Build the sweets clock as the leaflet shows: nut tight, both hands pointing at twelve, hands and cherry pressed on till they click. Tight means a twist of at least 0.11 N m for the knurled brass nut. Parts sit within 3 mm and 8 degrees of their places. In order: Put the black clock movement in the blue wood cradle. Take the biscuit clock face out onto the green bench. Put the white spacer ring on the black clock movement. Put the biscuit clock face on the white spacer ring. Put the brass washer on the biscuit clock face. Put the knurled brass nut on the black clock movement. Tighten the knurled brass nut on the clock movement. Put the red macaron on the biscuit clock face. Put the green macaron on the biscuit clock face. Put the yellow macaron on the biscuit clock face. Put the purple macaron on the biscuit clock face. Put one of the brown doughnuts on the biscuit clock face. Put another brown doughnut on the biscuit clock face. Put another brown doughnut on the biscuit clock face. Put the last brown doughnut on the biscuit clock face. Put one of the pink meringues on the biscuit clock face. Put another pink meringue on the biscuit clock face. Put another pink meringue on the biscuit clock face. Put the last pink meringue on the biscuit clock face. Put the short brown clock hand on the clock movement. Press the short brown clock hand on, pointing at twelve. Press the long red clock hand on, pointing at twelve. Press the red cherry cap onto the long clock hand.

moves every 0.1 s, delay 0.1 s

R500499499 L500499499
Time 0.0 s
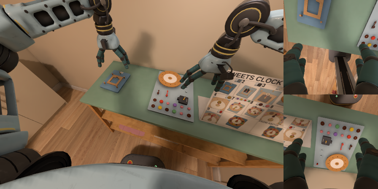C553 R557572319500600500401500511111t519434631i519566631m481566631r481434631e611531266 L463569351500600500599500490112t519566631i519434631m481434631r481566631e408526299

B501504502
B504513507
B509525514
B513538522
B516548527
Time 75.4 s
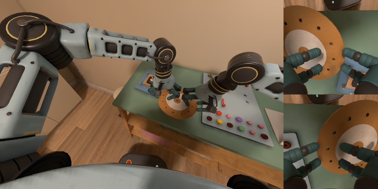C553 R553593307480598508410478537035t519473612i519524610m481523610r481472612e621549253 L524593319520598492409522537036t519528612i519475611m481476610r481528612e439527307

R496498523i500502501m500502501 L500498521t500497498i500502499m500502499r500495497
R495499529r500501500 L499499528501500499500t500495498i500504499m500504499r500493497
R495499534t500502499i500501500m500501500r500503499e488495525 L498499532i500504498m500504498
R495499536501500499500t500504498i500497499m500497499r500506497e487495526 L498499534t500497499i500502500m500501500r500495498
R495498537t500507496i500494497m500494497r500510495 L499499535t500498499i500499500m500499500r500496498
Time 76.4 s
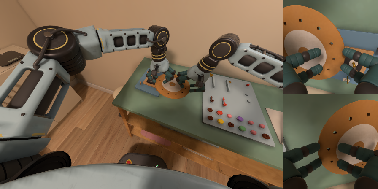C553 R552592334481598508409479537031t519474611i519521608m481521608r481474611e611547271 L523592346521597492410522537037t519528612i519475610m481476610r481528612e446534309

R495499531i500503501m500503501 L499499528t500497498i500502499m500502499r500495497
R496499525t500501499r500502499 L500499523t500495497i500505498m500504498r500492496
R496499519i500502501m500502501 L500499517t500494497i500507497m500506497r500490495
R496499513r500502499 L501499511t500496498i500503499m500503499r500493497
R496499508t500501499 L501499505t500498500i500499501m500500501r500496499
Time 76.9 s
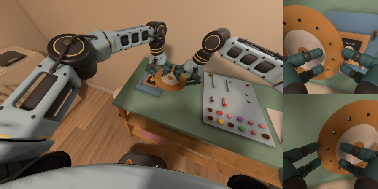C553 R551592344481598509409480537035t519473611i519524609m481524609r481473612e606547277 L522592356521597492410522537030t519526611i519480608m481480608r481526611e453537308

L501500501501500499500i500497501m500497501r500497499
Ri500501500m500501500r500502499 Lt500499500i500496501m500496501r500498499
Li500497501m500497501r500498499
Li500497501m500497501
Lt500499499r500498499
Li500498501m500498501
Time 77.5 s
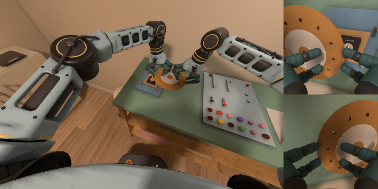C553 R551592345481598509409479537036t519473612i519525610m481525609r481473612e605547278 L522592357521597493410523537036t519528612i519475610m481476610r481528612e454538308

R495499501 L498499498i500500501m500500501
R491498502 L495499500t500497499i500502500m500502500r500495498
R485498505 L488499503t500496498i500504498m500504498r500493497
R478499507 L482499505500499500500t500495498i500505498m500505498r500492497
R471499510e479496519 L474499508i500503498m500503498r500493497
R465499513500499501500e475497521 L469499510t500497499i500499500m500501500r500495498
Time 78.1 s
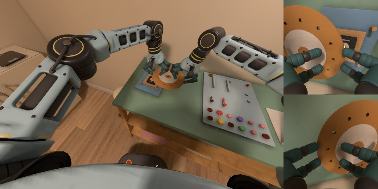C553 R548592346481598509409479537036t519473612i519525610m481525609r481472612e603547280 L519592358522597493410523536033t519527611i519478609m481478609r481527611e451538309

R461499514t500502499i500499500m500499500r500503498e471495522 L466499511t500498500m500498501r500497499
R461500514e469497522 L465500512499500501500t500499500i500497502m500497502r500498499
R464499513e472499518 L468500511i500497501m500497501
R468498511 L472499509m500497501r500498499
R476499508 L480499506i500498501
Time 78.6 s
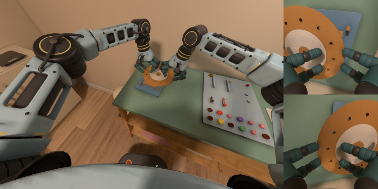C553 R533592352481598508409479536035t519473612i519524610m481524609r481473612e591545289 L505592364521597492409522536035t519528612i519476610m481477610r481528612e442537310

R483499505i500501500r500502499 L486499503t500499500
R490499502m500501500 Lt500497499i500501500m500501500r500496498
R494499501 Lt500495498i500504499m500504499r500493497
Lt500493497i500507497m500506497r500490495
hold
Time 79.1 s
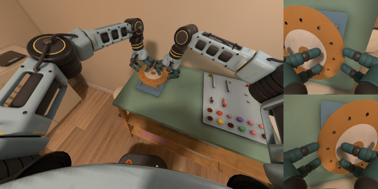C553 R528592354481598508409479536036t519472612i519525610m481525609r481473612e588546291 L499592366521598492409522535034t519527612i519477610m481478610r481527612e440538310

R497499499i500499500m500499500r500503498 Lt500496498i500501499m500501499r500494497
Rt500504497i500498499m500498499r500505497 Lt500498499i500497501m500498501r500497499
R497500499i500496499m500497499r500506497 L502501497t500499500i500495502m500496502r500498500
R496503499499501500500i500497499 L502505498499501500500t500499500m500496502r500499500
R496507499t500503499i500499500m500499500r500504498 L502509498t500499500i500497501
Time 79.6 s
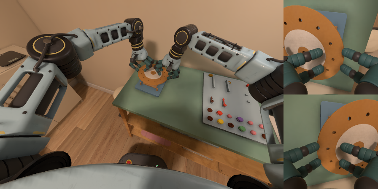C553 R528592354481598509409479536033t519473611i519523609m481523609r481473611e588546291 L499592366521598492409522535034t519527612i519477610m481478609r481527611e440538310

R497510499t500502499i500501500m500501500r500503499 L502511498i500498501m500497501r500498499
R497512499t500501500i500502501r500502500 L502512498i500498501
R498513499m500502501 L502513497i500499500m500499500r500497498
R498512499i500502501r500502499 L502512497t500496498i500503499m500503499r500494497
R498510500r500502499 L501511497t500494497i500507497m500507497r500491496
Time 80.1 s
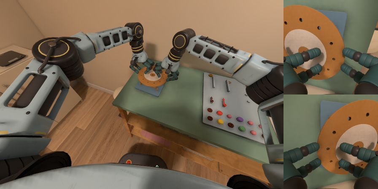C553 R528596354481598508409479537034t519473612i519523609m481523609r481473612e588548291 L499597366520598491409522536037t519528612i519475611m481475610r481528612e440540310

R498508500 L501509498t500493497r500490496
R497507499m500501500 L502507497t500494497i500504498m500504498r500492496
R497507499 L502506497t500497498i500499499m500499499r500495497
R497506499t500503498i500499500m500499500r500504498 L503506497i500497500m500497500r500497498
R497506499t500505497i500497498m500497498r500506496 L503507497t500499499i500496501m500496501r500498499
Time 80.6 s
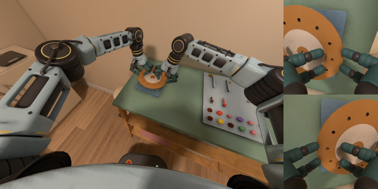C553 R528600354481598508409480537036t519472612i519525610m481525609r481472612e588549291 L499601366520598491409522536028t519525610i519481608m481481607r481525610e440542311

R497506499i500496498m500496498r500507496 L502507497r500498499
R497506499t500504498i500498499m500498499r500506497 L502507497i500497501
R497506500t500503499i500500501m500500501r500504499 L502506497t500499499m500498501r500498499
R497505500t500502499i500502501m500502501r500503499 L503505497
Rr500502499
